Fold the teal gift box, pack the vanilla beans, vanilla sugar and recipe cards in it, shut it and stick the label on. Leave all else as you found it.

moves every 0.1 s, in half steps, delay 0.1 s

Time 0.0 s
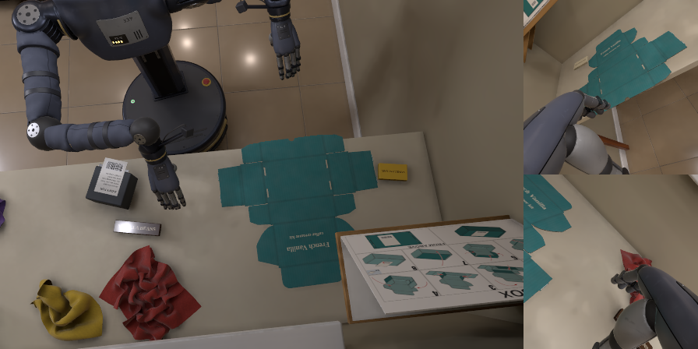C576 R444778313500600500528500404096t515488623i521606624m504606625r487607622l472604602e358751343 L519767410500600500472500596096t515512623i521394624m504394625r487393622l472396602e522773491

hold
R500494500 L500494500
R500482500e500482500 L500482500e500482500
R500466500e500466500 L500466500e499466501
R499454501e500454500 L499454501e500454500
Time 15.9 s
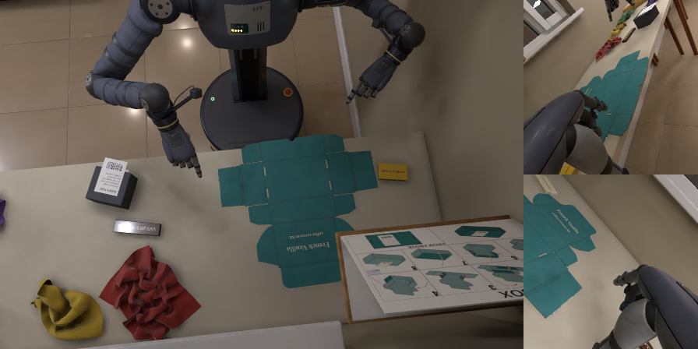C576 R456772331504600492544491411071t515489623i516604624m506544574r490540566l479539560e385770390 L585786391482597482568526568070t515511623i516396624m506456574r490460566l479461559e591782479

R540540466500480500500i500488501 L497526424503506497500i500512501
R545546460500476500500t500510499i500489496 L496530410503506497500t500490499i500511496
R548550460500474500500t500508495i500488489 L494532403503506494500t500491495i500512488
R548550460500474500500t500511489i500487483 L494532403503506494500t500489489i500513483
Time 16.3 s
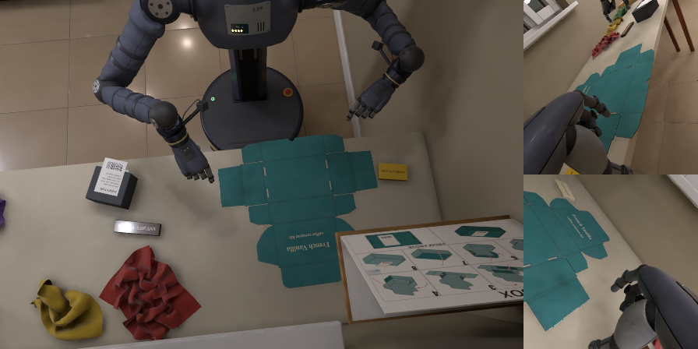C576 R465781324505600493559492420047t515503623i516586621m506544574r490540566l479539560e391774386 L584793373484598485572522566046t515496623i516414621m506456574r490460566l479461559e602782464

R548550460500474500500t500512484i500490486 L493532404503508494500t500488484i500509487e531502407
R546548458500474500500t500505491i500497493 L494532403503508494500t500494489i500503493
R546550458500474500500t500505492i500499498 L493532401501506496500t500495492i500501498
R549550458500474500500t500505498i500497499m500500499r500500499l500500499 L493532401501506496500t500496499i501504499m500500499r500500499l500499500
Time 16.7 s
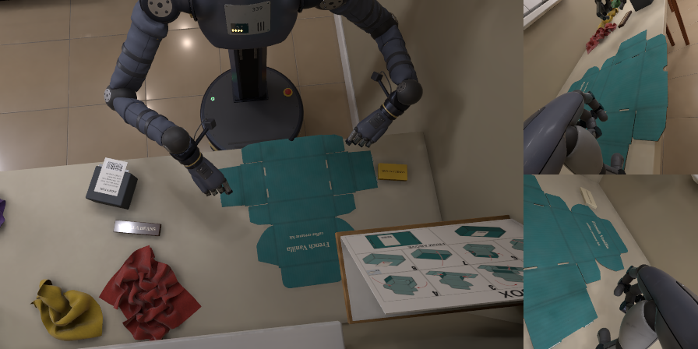C576 R475792315505600495573493433032t516514610i516578608m506544574r490540566l479539560e399776381 L583800352487599489576517562031t516485609i516422608m506456574r490460566l479461559e608782444

R548550460499474499500t500502497i500499500m501500500r500500499 L493532404501506496500t500498498i500501500m500501500r500500499
R548548460499476499500t500502500i501496499m500500499 L494532403503508494500t500496499i500505499m500500499
R548548460500476500500t501500499i500501500m500500501r500500501 L491532403504508496500t501500499i500498500m500500501r500500501
R548548460500474500500t500500499r500500501l500500501 L491530403501506496500
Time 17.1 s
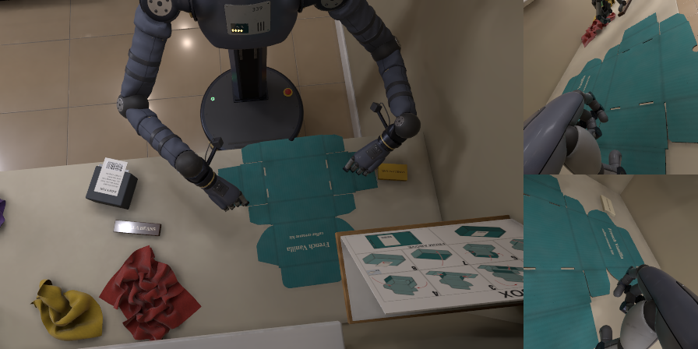C576 R486802306506600496585493448027t516517607i517574607m506544574r490540566l479539559e410777374 L582807331490599493580512558025t516481607i516426607m506456574r490460566l479461559e606781422

R546550458500474500500 L491532403501506496500t500502500
R548548460500474500500 L491532403501508496500
R545544463499476499500 L492530411501508496500
R538540467497480500500 L492528422501506496500
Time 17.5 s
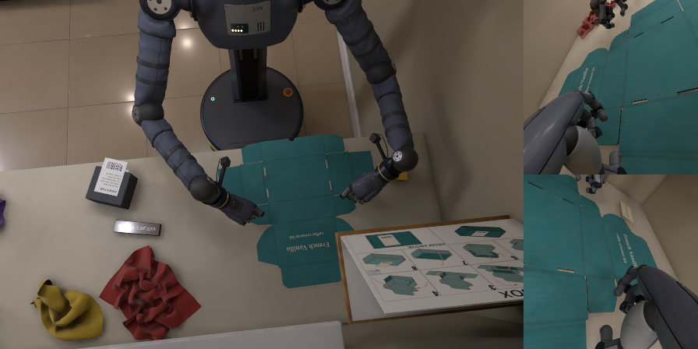C576 R496813298507600498593493465028t516517606i516576607m506544575r490540566l479539560e423775367 L581814311493600496584508554028t516483607i516423607m506456575r490460567l479460559e599778401

R522534482 L494526454
R507528495500496500500 L496524483
R499524501 L499522501499500499500r500500499
R499516501 L499516504
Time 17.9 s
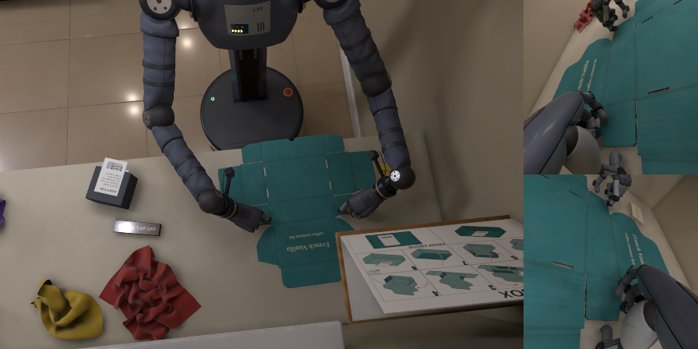C576 R499819295507600498595493470028t516517606i516576607m506544575r490540567l479539560e428775366 L581819305494600496584507553028t516483607i516423607m506456575r490460566l479460559e595776395

R499510501 L499510501
hold
L499510499
Lt501501500
R503508500t501499500
R514506499 L487508496t501501500
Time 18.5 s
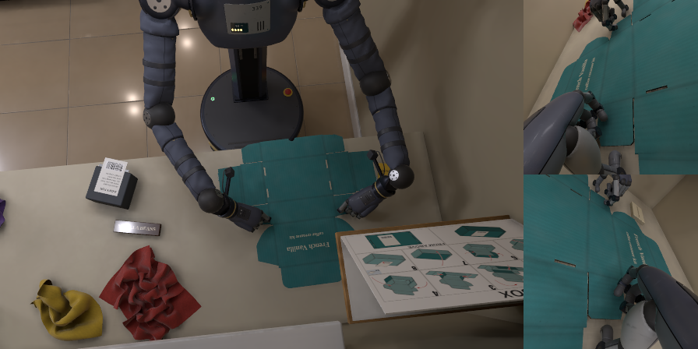C576 R499820295507600498595493470027t515518606i516576607m506544575r490540567l479539560e428775366 L581819306495600496584507553028t516483606i516423607m506456575r490460566l479460559e595776395

R525504499t502498501 L474506493i499500500
R518504495 L475506488
R501504487 L481504485
R492504479 L476506476
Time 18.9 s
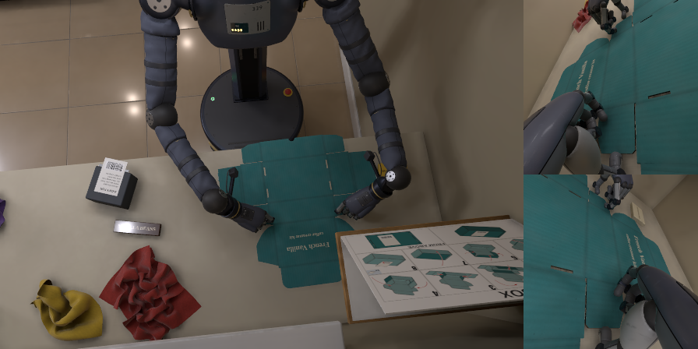C576 R502819295506600498595494470030t517515607i516576607m506544575r490540567l479539560e431774364 L578819304495600496584506553031t516485607i516423607m506456575r490460566l479460559e594776393

R487506472t500502499 L472506469t501498499
R489506474 L473506470t502497499
R492506482t500503499 L479506478
R500504492 L484506488
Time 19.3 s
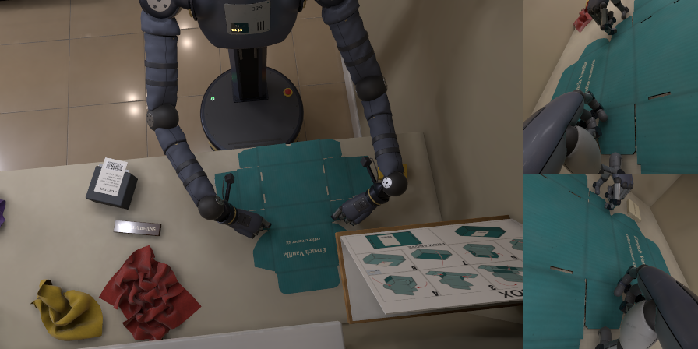C576 R498819290506600498595494470030t516515607i516576607m506544575r490540567l479539560e432771362 L575819299495600496585506553030t515485607i516423607m506456575r490460566l479460559e590774388

R504504496t501503499 L487506494t502496499
Rt501503499
hold
R506504500500502497500t501503499 L489504498499500504500
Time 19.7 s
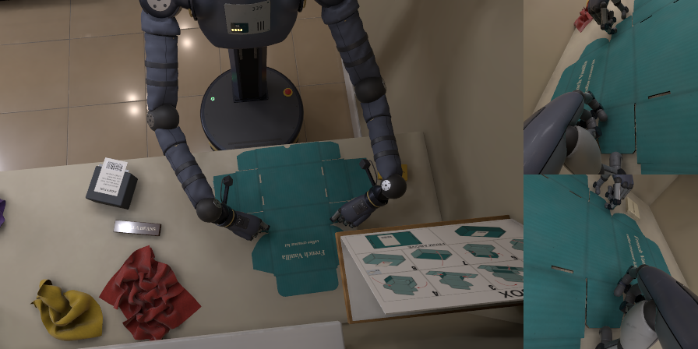C576 R498819289506600498595494470029t516516607i516576607m506544575r490540567l479539560e432771362 L575819298495600496585506553030t516485607i516423607m506456575r490460566l479460559e590774388

R506500500495502487500 L491500498495500512500t502496498
R507494501493500478500 L493496499490500520500t502495498
R506488503493500472500t502504498 L493490499484500526500
R506484503492500471500t502504498 L493484499484500526500
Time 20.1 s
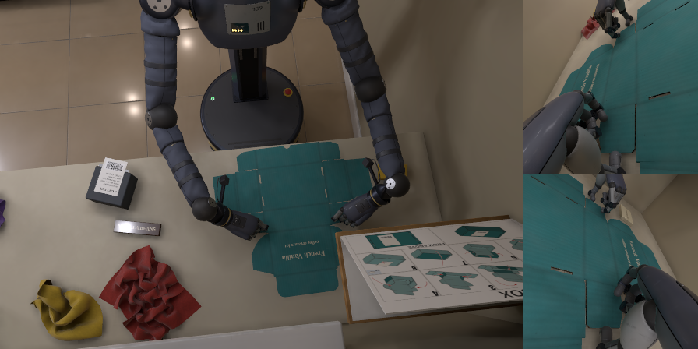C576 R498818288518598494594481470029t515516607i516576607m506544575r490540567l479539560e429774365 L575818298484598489583519552029t515483607i516423607m506456575r490460566l479460559e591775390

R509476502492500473500 L490478499487500523500
R513470504493500480500 L486472501490500520500
R520468505497500486500 L479470500
R526468505t503503498 L474470498t503497498
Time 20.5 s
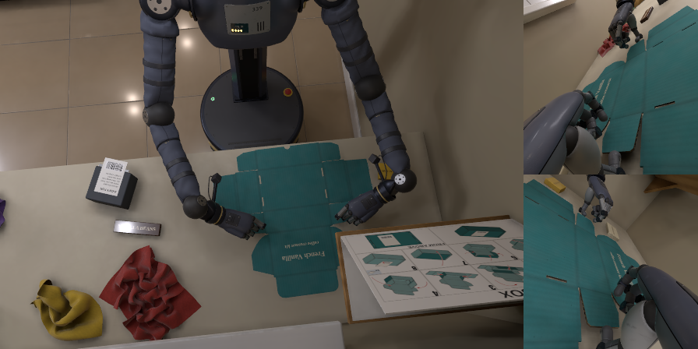C576 R498812288532594489590467472028t515517607i516576607m506544575r490540567l479539560e427777368 L574812298472594482580533550028t515482606i516423607m506456575r490460566l479460559e591777392

R530468506 L469472496500500503500
R536470505 L464474495t504498499
R544476505 L456478495
R550480508t502501500i500498500 L449482494t502500500i500503500
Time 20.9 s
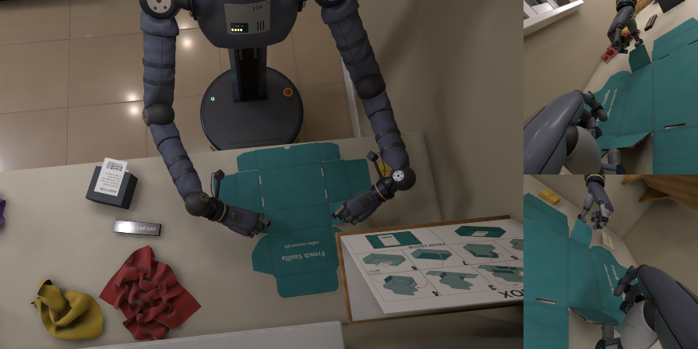C576 R504805289533594489590465472024t516521605i516576607m506544575r490540567l479539560e428775366 L569805297472594482580534550024t516479605i516423607m506456575r490460566l479460559e591777392

R554490509t500500501i500497500m500500499r500500499l500500499 L443490494499500504500t500499501m500500499
R557498509500502497500t501503501i501493499m500500497r500500497l500500497 L442500496497500506500t500496500i501507498m500500497r500500498l500500498
R558512510497502492500t501510499i502488496l501500497 L442514496496500507500t501489499i502512496r500500497
R556524510495500487500t501512498i502486495m500500497r500500497l501501497 L442524496495500512500t501489498i502513496m500500497r500500497l501500497
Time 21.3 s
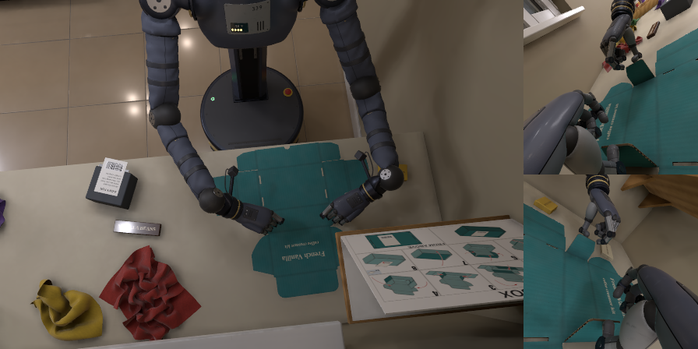C576 R515803291535593488589463472015t517526604i517569606m506544572r490540564l479539558e434776366 L557803296469593480579537549015t517473604i517431605m506456572r490460564l479460558e587780392

R549532509495500485500t501513497i502487496m500500497r500500497l501501497 L447530495492500515500t502488497i502512496m500500497r500500497
R541532508495502482500t501508498i501493499m500500497r500500497 L455532499489500517500t501496499i500503500m500500497r500500497l501499498
R530536509493502480500t501505499i500496500m500500497r500500497l500500498 L466538502489500517500t501496500i500503501m500500497r500500497l500500498
R520538508494500483500t500488504i498509505m500500502r500501504l500499505 L479540502491498516500t499511504i498493505m500500502r500499504l500501504
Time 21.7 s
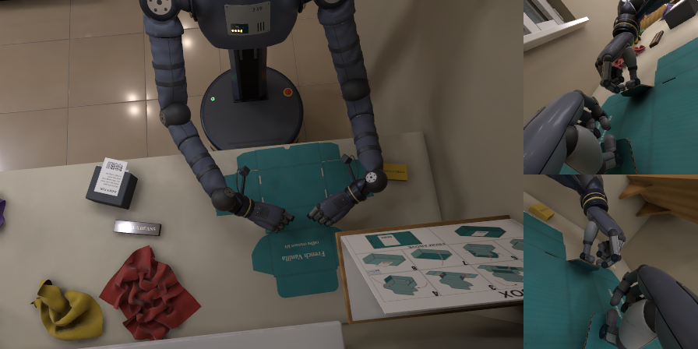C576 R525809293546587485583451473000t518539602i519557603m506544569r490540561l479540555e440781371 L547810295459587474574549546000t518463602i519440604m506456569r490460561l479460555e580785394

R513534504497500489500t499483506i498510505m500501504l500499505 L489532501t499514505r500499504
R508520500500500497500t499483505 L493520499t499516506i499493503r500499504
R499492499502500507500t499486502i499505501m500500502r500500502 L501492499503500494500t499513503i499495501m500500504r500500502
R486476495505500515500t500486501i500505500m500500502 L516476501508500485500t499513501i499495500
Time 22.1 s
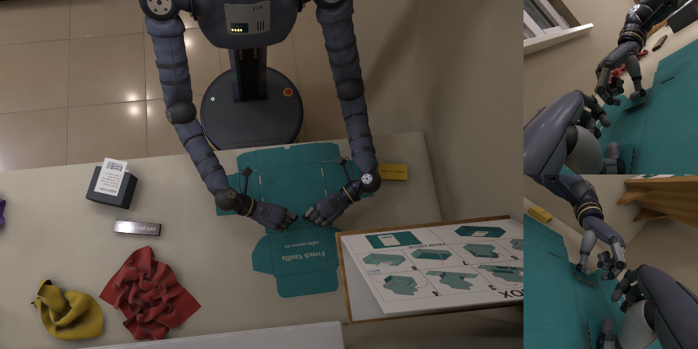C576 R526813293548586484582449474018t517523607i517567608m506544572r490541566l479539559e443782372 L545812296457586473573551546017t517477608i517432608m506457572r490459565l479461560e578786394

R468460490507500520500t500489500i499505500m500499502 L535462500512500481500t500510499
R451460491508500524500t500492499i499506500 L550460502515500478500t499508498i499495500
R437478491508500527500t499501499 L564476504515500478500t500500499
R432496497508500527500t499503499i499505500 L566496511513500477500i499495500
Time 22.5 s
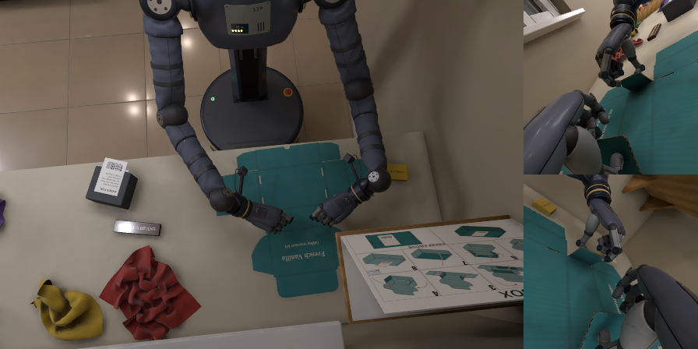C576 R516806291533594489589465471031t517512608i516574608m506544574r490540566l479539559e435777366 L556806296471594481579535550030t516487608i516426608m506457574r490460566l479461560e586780392

R441508532508500524500t500504499i500503500 L552510547513500480500t500497499
R454510574507500520500e432516527 L531510585512500481500
R460510597506500517500 L518510608509502484500t500499500
R461512599506500514500t500501500 L515512614509502487500
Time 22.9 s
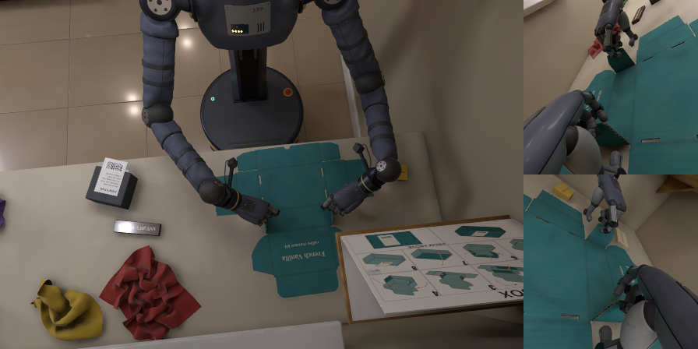C576 R505808304518598493593481470029t516516607i516577608m506544574r490540566l479539559e422778371 L564808312484598489583519552029t516484607i516423608m506456574r490460566l479461560e595782403

R459516595506498511500 L515518611509500490500e534522593
R457520594506498511500 L516522607508500491500
R456522595505500510500 L514524603505502491500
R458524597503500508500 L519524598504500493500
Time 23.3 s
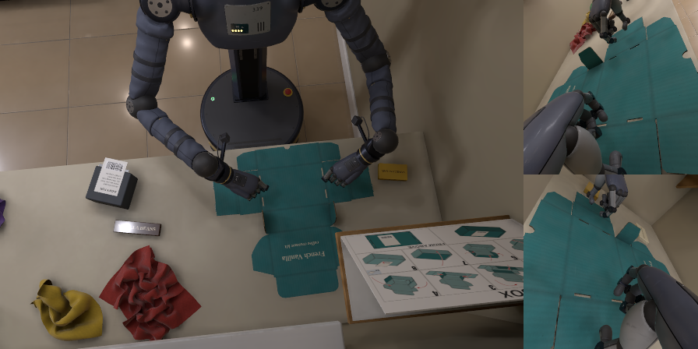C576 R495812324510599496595489469028t516517607i516577608m506543574r490540566l479539559e408783382 L568812335492600494584510553028t516483607i516423608m506456574r490460566l479461560e602786423

R466524585503500506500 L516520583504500496500
R475520563503500506500 L513516560
R486512533 L507510531
R496504510
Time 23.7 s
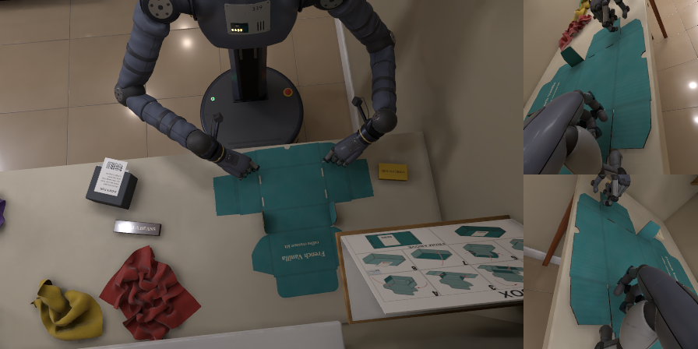C576 R489816338506600497595493469028t516517607i516577608m506543574r490540566l479539559e400784391 L571816348494600496584507553028t516483607i516423608m506456574r490460566l479461560e605785437

hold
hold
R503516497 L496516499
R504530496 L491530495
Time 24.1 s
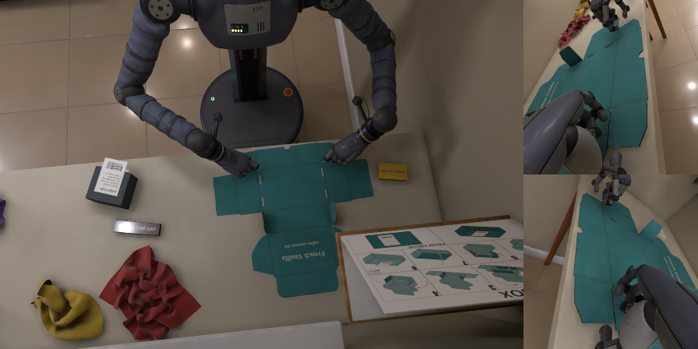C576 R489817338506600498595493469028t516517607i516577608m506543574r490540566l479539559e401784391 L570817348494600496584507553028t516483607i516423608m506456574r490460566l479461560e605785437

R513524498 L484524494
R518508501500500497500 L480508495
R514500502497500489500 L486500498495500509500
R507494501493498478500 L493496499490500520500
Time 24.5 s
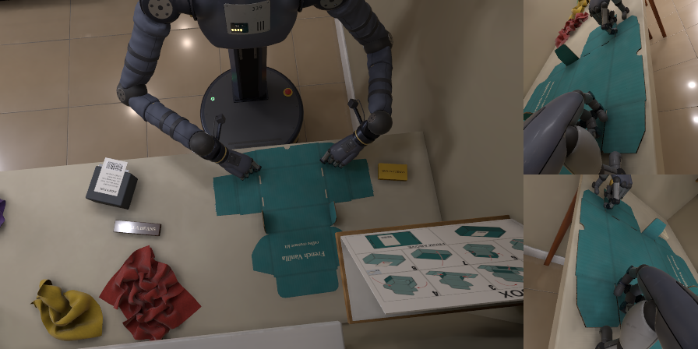C576 R491819338509600497595490469030t515516607i516577608m506543574r490540566l479539559e402785392 L568819347493600495584509553030t515485607i516423608m506457574r490460566l479461560e603786437

R504490501490498472500 L497490500484500526500t501498499
R504484501492500471500t501502499 L496484502484500526500
R506478503493502475500 L493478502487500523500t502497498e481514518
R509472502495502479500t502503498 L490474499489500517500
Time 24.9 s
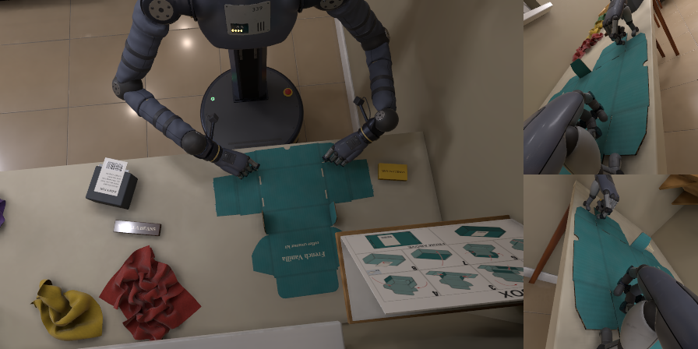C576 R492816337527596491591472471031t514515608i516577608m506543574r490540566l479539559e397786398 L568816347476596485581529551030t514485608i516423608m506457574r490460566l479461560e601788441

R513468504497500486500t503504498 L484470499495500512500t503496498
R520466505t504504498 L480468498497500506500t504496498
R529466504 L473468497t504496498
R536468505t505504498 L466472496t504496498
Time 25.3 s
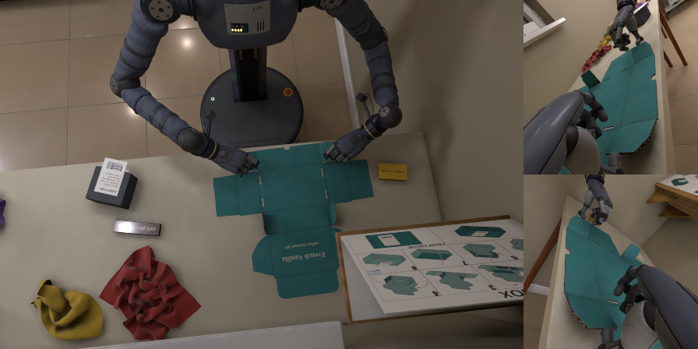C576 R494809338532594489590467472029t514516607i516577608m506543574r490540566l479539559e397785397 L566808347472594482580533550028t515483606i516423608m506457574r490460566l479461560e601788441

R543474507 L457476496t504497499
R548480506t503503499i500497500 L452482494t503498500i500502500
R556490507500500497500t501501500i500496499m500500499 L446490494499498504500t501499501i500503499m500500499
R558498510498500496500t501504501i501492498m500500497r500500497l500500498 L442500496497498506500t500496501i501507498m500500497r500500497l500500498
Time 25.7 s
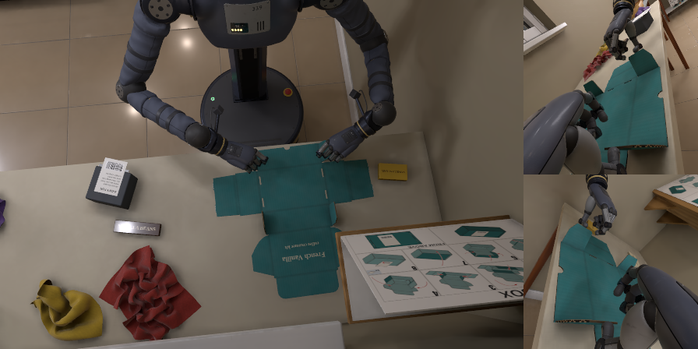C576 R503802339533594489590466472022t517522604i516575608m506543574r490540566l479539559e403787393 L557802346471594481580534550022t517478605i516425608m506456574r490460566l479461560e600789438

R558512510497502492500t501510499i502488496 L440512497496500510500t501490499i502513496
R557522509497502486500t501512498i502486495m500500497r500500497l501500497 L442522496495500512500t501490498i502514495m500500497r500500497l501500497
R549528509495500482500t501511497i502489496m500500497r500500497l501501497 L449528497492500515500t501491498i501510497m500500497r500500497l501499497
R540532510492500482500t500503500i500498501m500500497r500500497 L457534499488500516500t501495499i500503500m500500497
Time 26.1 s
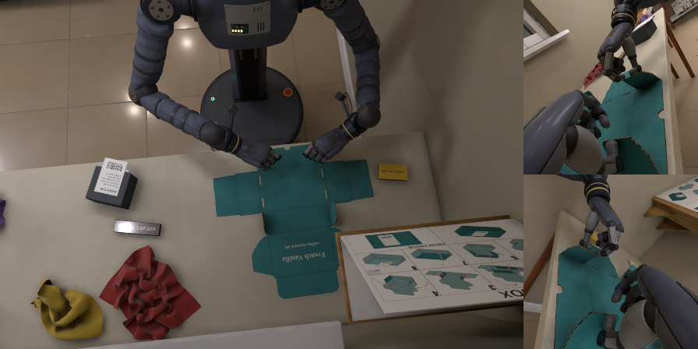C576 R515806341541591487586458472002t517534603i519560603m506543570r490540562l479539556e411792395 L545806345464591478577542548004t517467603i519439603m506456570r490460562l479461557e593794439

R530538509492500482500t501504500i500497501m500500497r500500497l500500498 L466538502488500516500t501497500i500502502m500500497r500500497l500500498
R522538506495500482500t500489504i498508505m500501504r500500505l500499504 L477538501491498516500t500509503i499493505m500499504r500500505l500500504
R511532502t500487504m500502504 L487532499t500512504m500498504
R507520501t500485505m500501504r499501504 L493520499499500501500t500514505i499493502m500499504r499499504l500500504
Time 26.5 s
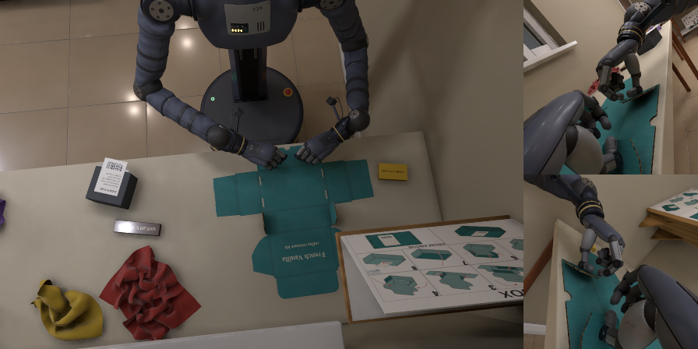C576 R520813342550585484581447474010t517529606i518565607m506544571r491540565l479539558e412794400 L539813344456585472572553546010t517471605i518435607m506456571r491460565l479461558e586797444

R500492500502500507500t499488502i499505501m500500502r499500501 L503492500503502494500t499512502i499496500m500501503r499500501
R487476496505500515500t500487501i500505500 L514476499508500488500t499513502i499496500e521492484
R468460490507500520500t500490500m500499502 L534460498511500483500t499510500i499496500e536484476
R450460489507500525500t499492499i499505500 L551460501513500477500t499508499i499495500
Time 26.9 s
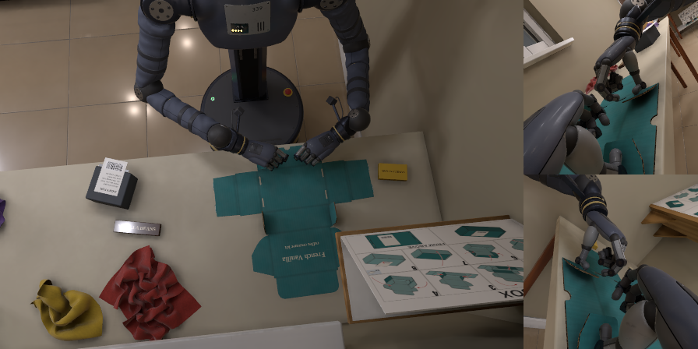C576 R517809341542590487585456473027t517516607i517571608m506544574r490540566l479539559e412793397 L542809345463590476576544548026t516484608i517430608m506457574r490460566l479461560e590795441

R436478490508500527500t499500499e473474473 L564478504514500475500t500501499
R431498486510502525500i499505500 L571498503516498477500t500498499i500495500
R439510472509506522500t500503499 L574512484516492479500t500497499
R447512457508508518500 L576516467515488481500
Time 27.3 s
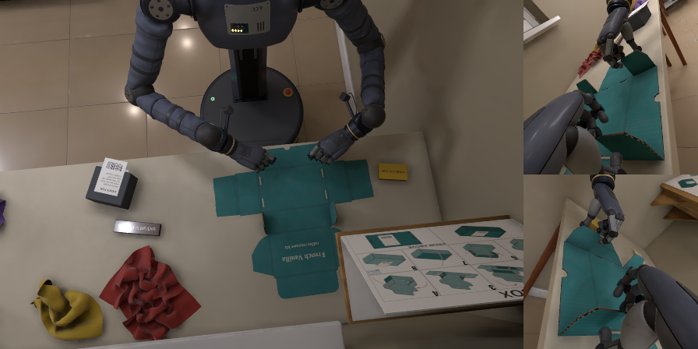C576 R503807338525596491591473469029t516516607i516576608m506544574r490540566l479539559e406788392 L558807344479597486581525554029t516484607i516424608m506457574r490460566l479461560e600789436

R441518452508510515500t500501500 L579522464513486482500
R431520451506510514500 L581522471512486484500
R423518457505510513500 L577518481509488487500
R418516463503510511500 L574516487505490491500
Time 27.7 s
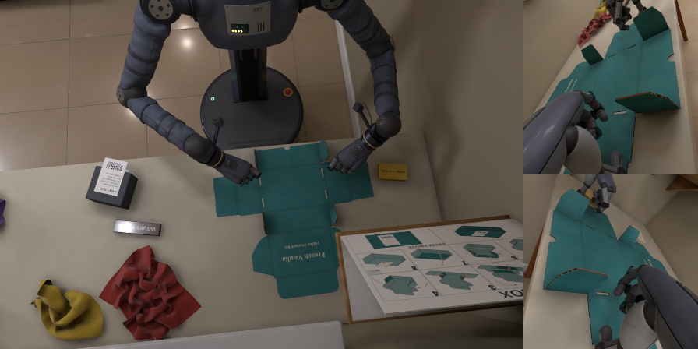C576 R488811328514599495591485461028t516517607i516577608m506544575r490540566l479539559e401783389 L575812338491599494577511563029t516484607i517423608m506457574r490460566l479461560e605784431

R416518464503508511500 L574516487503494494500
R419518464502506510500 L576516485503496494500
R434516469502506507500 L569514487e509490487
R452514478503504506500 L556510489e505494488
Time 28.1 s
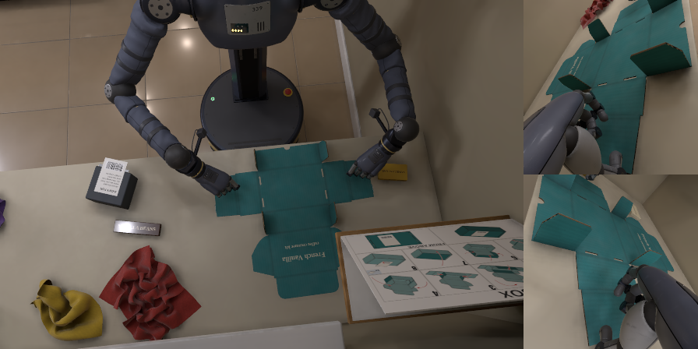C576 R471815320508600496589491456028t516517607i516577608m506544575r490540566l479539559e394779390 L591815336494600496575507566029t516484607i517423608m506457574r490460566l479461560e608781429

R474508490 L532506494
L511502499
hold
hold
hold
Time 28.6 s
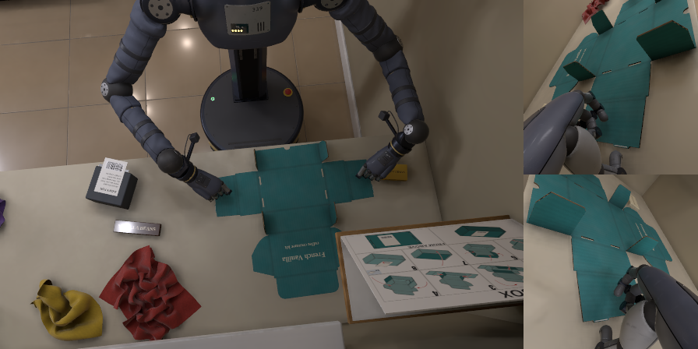C576 R468816319506600497589493456028t516517607i516577608m506544575r490540566l479539559e393778390 L595816335495600495575507566029t516484607i517423608m506457574r490460566l479461560e609780428

hold
R503518497 L496516499
R507530495 L491530498
R518524498 L481526497
R524508500 L476508494
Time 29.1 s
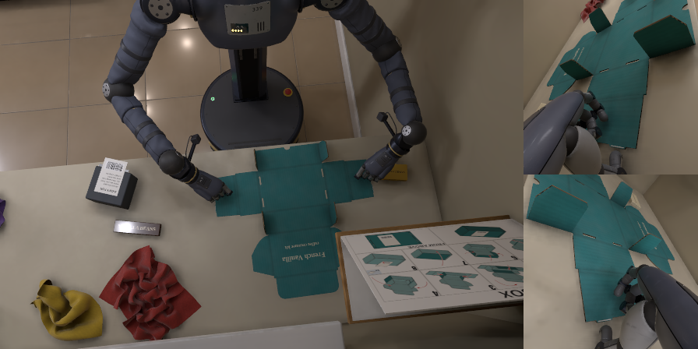C576 R469819318506600497589493456028t516517607i516577608m506544575r490540566l479539559e395780389 L594819335495600495575507566028t516483607i517423608m506457574r490460566l479461560e607782427

R520502502 L480502498i499500500
R514498502 L486500498
R513492501t503503499 L489494498t504497499
R510484501 L489484498t504496499
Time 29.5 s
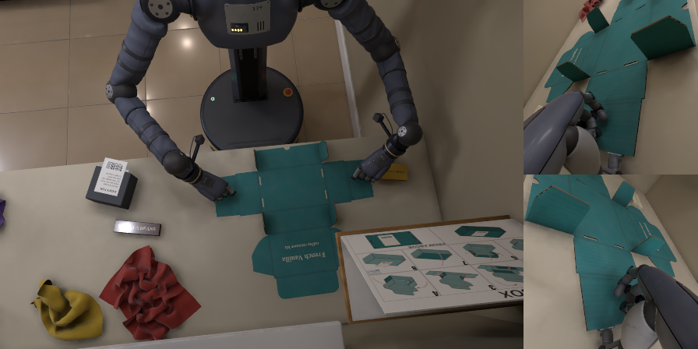C576 R471819319505600497589494456031t513514608i516577608m506544575r490540566l479539559e396780389 L592819334496600496575506566031t513486608i516423608m506457574r490460566l479461560e607782427

R513472504t504504498 L486474498t505495498
R516464504t505505497 L483466498t506495497
R523460505t506505497 L477462498t507494497
R529460504t507506496 L470460497
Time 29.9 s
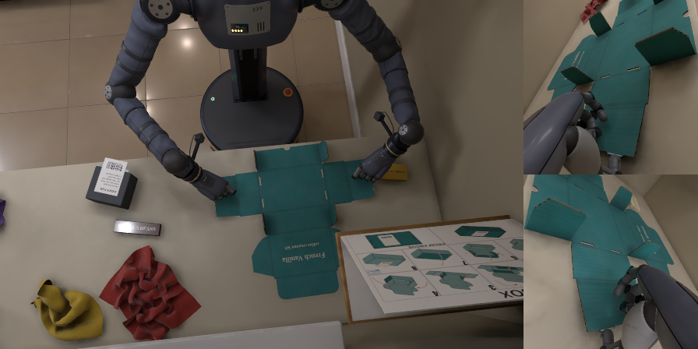C576 R472813319505600497589494456031t512515608i516577608m506544575r490540566l479539559e395778387 L591813334496600495575506566030t513485608i516423608m506457574r490460566l479461560e609780427

R536464505t508506496 L464464495t508494497
R541470505 L459472495t508495497
R543480507t507504497 L459484495t507496497
R541492505 L462494495t506498498
